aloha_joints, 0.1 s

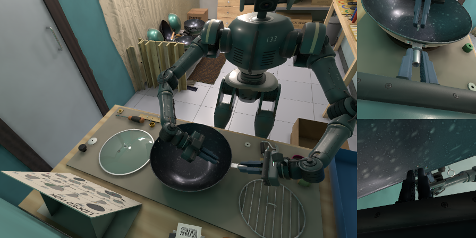R joints 67 28 -74 58 -47 62 -73, 581 -46 100, -1 88 -47, -99 7 15, 7. L joints 61 29 -64 59 -52 66 -82, 579 66 104, 0 -91 -42, -100 0 0, 14. Torso joints 349. Base. Camera 1004 55 748, -63 -35 -69, -40 91 -10
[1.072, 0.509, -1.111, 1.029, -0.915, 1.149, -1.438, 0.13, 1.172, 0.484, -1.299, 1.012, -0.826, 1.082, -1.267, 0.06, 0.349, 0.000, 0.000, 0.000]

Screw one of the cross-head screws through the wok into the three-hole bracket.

[1.071, 0.509, -1.111, 1.029, -0.915, 1.149, -1.439, 0.00, 1.170, 0.485, -1.302, 1.021, -0.832, 1.071, -1.262, 0.04, 0.349, 0.000, 0.000, 0.000]
